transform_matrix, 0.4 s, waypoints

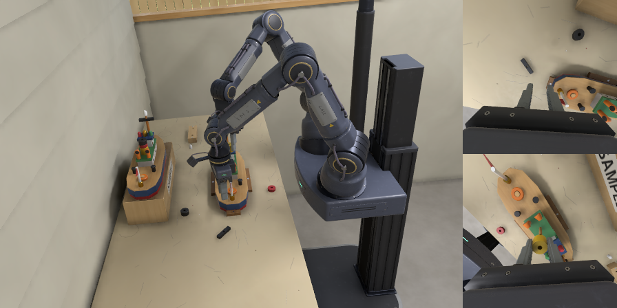R 422 -61 167, 0 0 -100, 87 -50 0, 28. L 456 177 132, 1 -1 -100, 19 -98 1, 28. Base. Camera 422 1259 914, 0 -86 -51, -100 5 -8
right matrix: 0.501 0.866 -0.002 0.422 0.866 -0.501 -0.005 -0.061 -0.005 0.001 -1.000 0.167; gripper: 0.028
left matrix: 0.982 0.189 0.011 0.456 0.189 -0.982 -0.008 0.177 0.009 0.010 -1.000 0.132; gripper: 0.028
base: 0.000 0.000 0.000

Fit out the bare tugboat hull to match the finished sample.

right matrix: 0.501 0.866 -0.004 0.426 0.866 -0.501 0.000 -0.056 -0.003 -0.004 -1.000 0.160; gripper: 0.016
left matrix: 0.768 0.641 0.002 0.465 0.641 -0.768 -0.006 0.218 -0.002 0.006 -1.000 0.076
base: 0.000 -0.001 0.000
